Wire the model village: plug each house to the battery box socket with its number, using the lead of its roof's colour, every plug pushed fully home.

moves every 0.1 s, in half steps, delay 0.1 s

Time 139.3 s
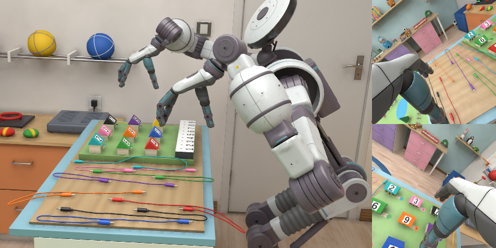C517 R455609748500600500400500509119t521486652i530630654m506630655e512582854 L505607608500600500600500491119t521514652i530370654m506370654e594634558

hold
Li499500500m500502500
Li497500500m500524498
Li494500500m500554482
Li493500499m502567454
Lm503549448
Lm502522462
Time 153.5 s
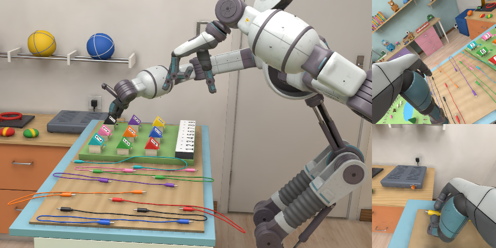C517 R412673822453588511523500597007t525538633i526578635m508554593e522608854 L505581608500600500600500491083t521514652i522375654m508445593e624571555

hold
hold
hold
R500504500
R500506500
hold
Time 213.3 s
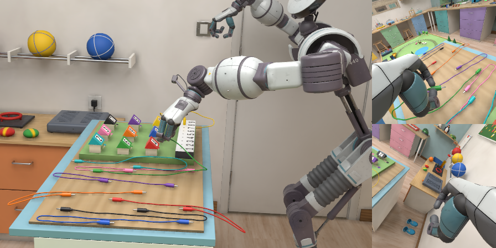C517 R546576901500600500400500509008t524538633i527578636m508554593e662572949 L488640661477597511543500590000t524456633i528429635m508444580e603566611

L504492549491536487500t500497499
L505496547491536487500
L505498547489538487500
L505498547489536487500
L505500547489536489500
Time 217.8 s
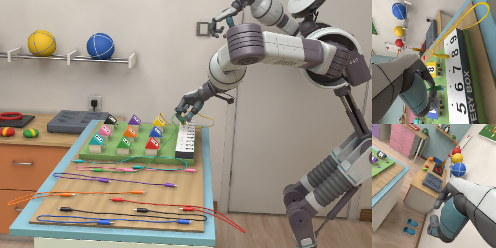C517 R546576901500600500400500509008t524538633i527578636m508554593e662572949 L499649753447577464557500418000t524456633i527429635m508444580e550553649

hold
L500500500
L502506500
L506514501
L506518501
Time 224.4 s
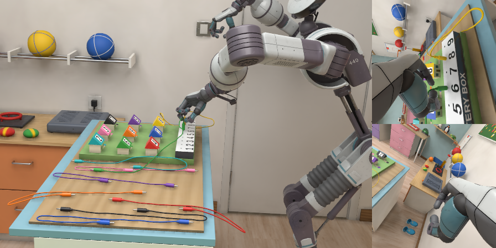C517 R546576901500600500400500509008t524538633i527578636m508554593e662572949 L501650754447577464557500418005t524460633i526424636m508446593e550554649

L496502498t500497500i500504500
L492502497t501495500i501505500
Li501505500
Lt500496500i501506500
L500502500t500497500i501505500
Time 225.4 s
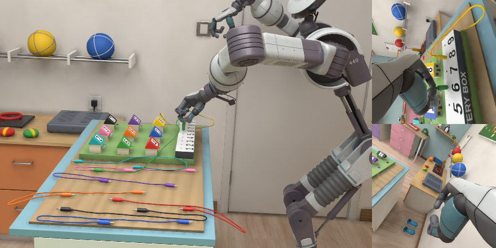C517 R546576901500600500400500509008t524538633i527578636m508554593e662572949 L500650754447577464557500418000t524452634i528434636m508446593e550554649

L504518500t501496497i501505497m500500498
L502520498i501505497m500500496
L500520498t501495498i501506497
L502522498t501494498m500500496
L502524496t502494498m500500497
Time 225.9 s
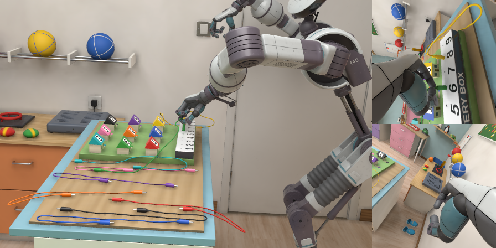C517 R546576901500600500400500509008t524538633i527578636m508554593e662572949 L501652754447577464557501418000t522452632i528434635m509445589e549555650

R498500500 L503526494t503494498i502507497m500500497
L503528494t503493498m500500498
Lt503493498i501509497m500500498
hold
Lt503492497i501509496m500500498
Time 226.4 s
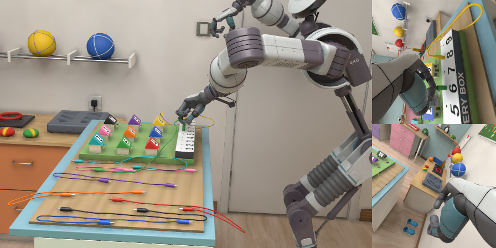C517 R546576901500600500400500509008t524538633i527578636m508554593e662572949 L500652754447577464557501418000t522451631i528434634m509445584e549556650

hold
L505520495t503494498i501508497
L504510496t503502500i500499499m500500503
L504504496t502511502i498489500m500502505
Lt502514503i498485501m500502506
L502498498t502513502i498485501m500501505
L504488502t501506500i499493500m500499504
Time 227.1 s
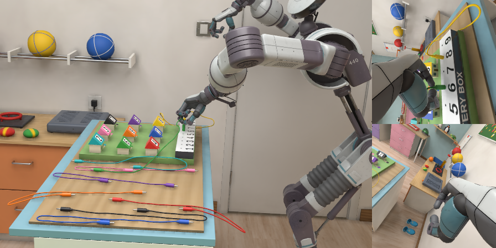C517 R546576901500600500400500509008t524538633i527578636m508554593e662572949 L501653753448577464557500418006t524461634i526422635m509447589e549555649

L507476507i500499500
L511466507t500499500e504482500
L508456503500496498500t499497500i500503500e509478495
L498446496502488496500t500498499i500501499
L484448480505480493500t501494498i501505498m500500498
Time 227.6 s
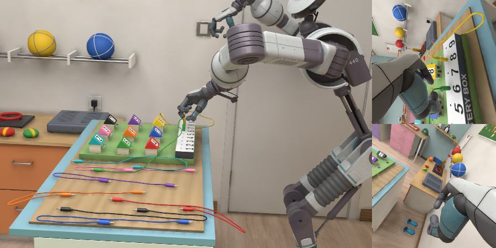C517 R546576901500600500400500509008t524538633i527578636m508554593e661573949 L503645754448577463558500419010t524463633i526420635m509446592e551550649

L466456460507472491500t500499500i500502500m500500501
L458474445511466489500t500499499i500503499m500499500
L457488441512464487500t500494498i501507498m500500497
L456496445513464489500t500502501i500500501m500500501
L458500449513464489500t500502502i500497502
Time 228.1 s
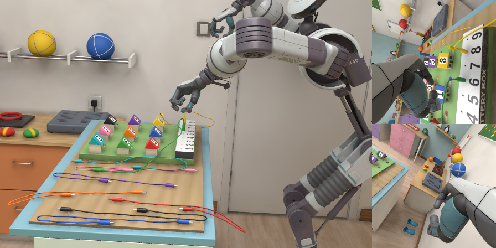C517 R546576901500600500400500509008t524538633i527578636m508554593e661573949 L495637743466584458577500437002t524458631i527426633m509446590e557547643

L461502451513464491500i499495502
L463500453513466491500e512510483
L465500454515464494500e510514487
L465500454515464494500e510512487
L467500456515464496500e510510487
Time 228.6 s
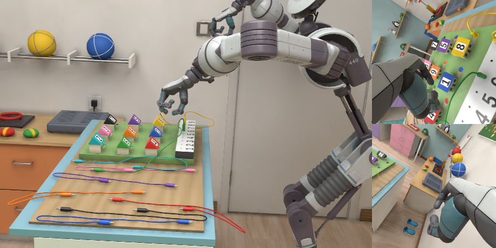C517 R546576901500600500400500509008t524538633i527578636m508554593e662572949 L486638731486591462593500464007t524462634i526422635m509446593e560549640

L469500458515466496500e510514487
L471500458514466498500e509510489
L471502458514464498500e507508491
L468500460516464500500e507510491
L470498460516464500500
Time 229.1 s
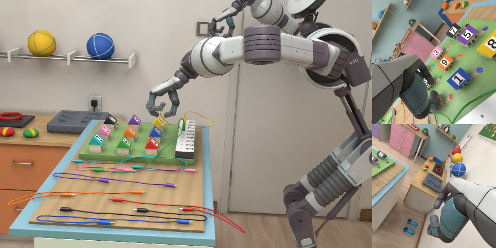C517 R546576901500600500400500509008t524538633i527578636m508554593e662572949 L479638721499596473600499494008t524462634i526422635m509446593e562552637

L470500460516464502500
L472502461516464502500
L477502469512472503500
L488500484506486503500
hold
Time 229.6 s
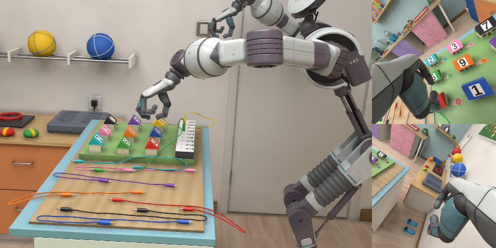C517 R546576901500600500400500509008t524538633i527578636m508554593e662572949 L472638712504599486597500522008t524462634i526422635m509446593e563554635

hold
hold
L490500485506486501500
L477500469512472503500
L471500458515464506500
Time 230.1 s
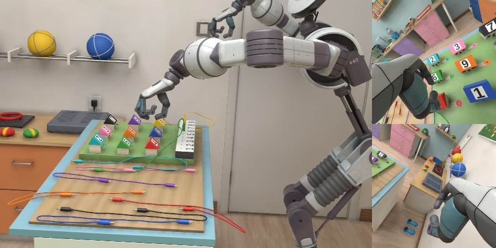C517 R546576901500600500400500509008t524538633i527578636m508554593e662572949 L471638711504599489596500528008t524462634i526422635m509446593e564554635

L472500461515464506500e507516491
L472500461515464508500
L472502461513466508500
L472500463513466510500
L472502463513464510500
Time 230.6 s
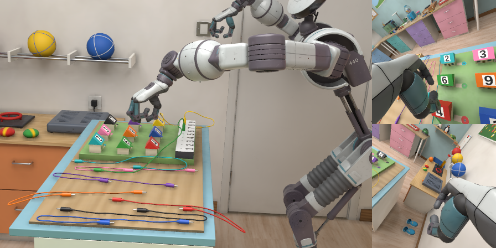C517 R546576901500600500400500509008t524538633i527578636m508554593e662573949 L464638701499600503583499556008t524462634i526422635m509446593e565557633

L472502461511464511500
L470500460511464511500
L470502460511464513500
L470504460511464513500e496516500
L470508460509464513500
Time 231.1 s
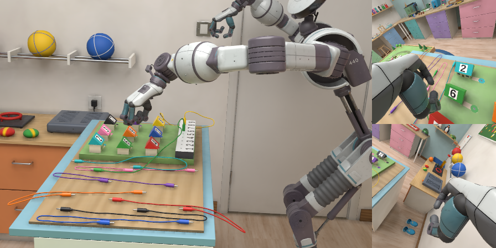C517 R546576901500600500400500509008t524538633i527578636m508554593e662572949 L456639691486598511561499579008t524462634i526422635m509446593e565559633

L471510458506464515500
L471516458506464515500
L468520460506464515500
L468526460504464515500
L468534460504466517500
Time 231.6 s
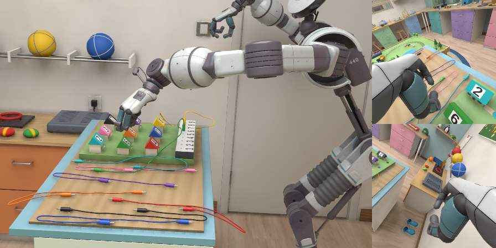C517 R546576901500600500400500509008t524538633i527578636m508554593e662572949 L447642681471595511533499594008t524462634i526422635m509446593e562563635

L470544460502464516500e473504525
L472554463502464516500
L471560468500466516500
L477574471500468514500
L480570478499474512500
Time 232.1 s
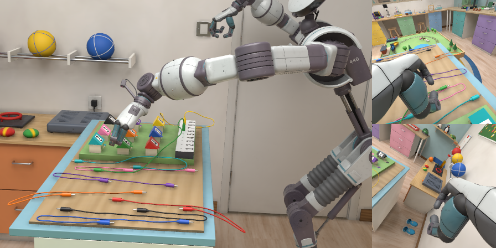C517 R546576901500600500400500509008t524538633i527578636m508554593e662572949 L439655671456590502504499600008t524462634i526422635m509446593e554568642

L486564482499484508500
L489552487
L493538491
L497522494
L500508498
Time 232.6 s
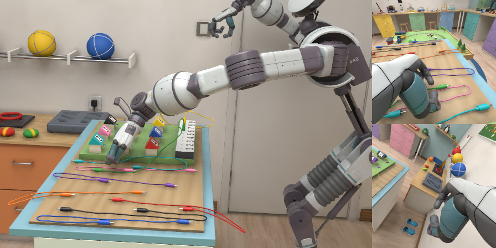C517 R546576901500600500400500509008t524538633i527578636m508554593e662571949 L436668667452588498494499600008t524462634i526422635m509446593e551573646

hold
hold
hold
L487508490500498500500t500497499
L476516481t500495498i500502499m500500498
L468526478500494500500t500498500i500501500m500499500
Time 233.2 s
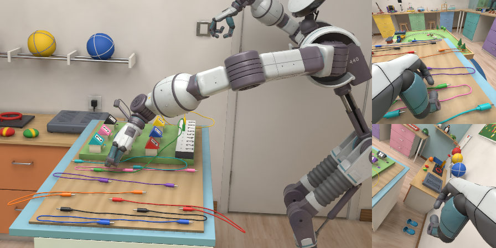C517 R546576901500600500400500509008t524538633i527578636m508554593e662571949 L435669666452587497493500600006t524461633i526422635m509446593e549574648

L470528480500490500500
L480528486t500499500i500502500m500500498
L491524493t500498499i500502499m500501496
Lt500497499i500502499
Li500502499m500500496
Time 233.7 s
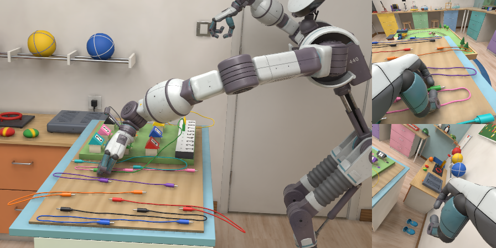C517 R546576901500600500400500509008t524538633i527578636m508554593e662571949 L429675663452588495489499599003t525458632i527424634m509446590e546578652

L500506496m500500496
Lt499502501i500500501m500500504
L500506496i500502501
Li500503501
Li500504501
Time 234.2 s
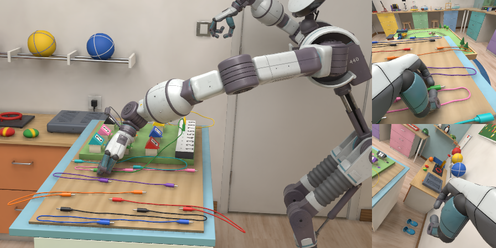C517 R546576901500600500400500509008t524538633i527578636m508554593e662571949 L430675663452587495489499599002t525459632i527426635m509446592e546578652

Lt499501501i500504500
Li500505500
Li500505500
Lt499499500i500501499
Lt500496499i501503498m500500498
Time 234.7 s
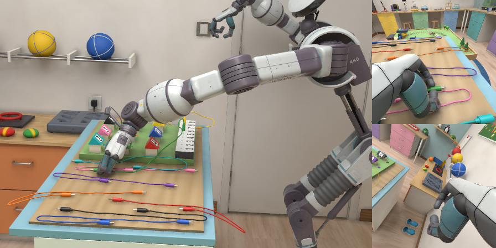C517 R546576901500600500400500509008t524538633i527578636m508554593e662572949 L430675662452587495489500599001t525460633i527431636m509446592e546578652

Lt500495499m500501496
hold
Lm500500496
Lm500500496
Lm500500496
